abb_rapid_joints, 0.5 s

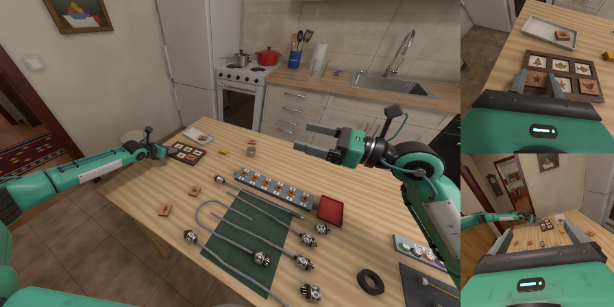R joints 32 45 -14 130 -91 47 -8, 524 -135 324, 44 89 -7, 89 -45 -8, 110. L joints 62 61 -77 85 65 -20 -167, 764 405 32, 79 -27 -54, -33 -94 -1, 44. Torso joints 571. Camera 139 12 572, 76 10 -65, 13 -99 0
T_ROB_R: MoveAbsJ [32.2,45.0,-14.3,129.5,-91.1,46.9,-7.9], vmax, fine, tool0;
T_ROB_R: g_MoveTo 110.0;
T_ROB_L: MoveAbsJ [61.6,60.8,-76.7,84.9,65.1,-20.4,-166.5], vmax, fine, tool0;
T_ROB_L: g_MoveTo 44.0;
Set_torso [571.4];

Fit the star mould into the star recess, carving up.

T_ROB_L: MoveAbsJ [62.6,61.4,-76.4,86.1,65.5,-22.0,-166.3], vmax, fine, tool0;
T_ROB_L: g_MoveTo 37.9;
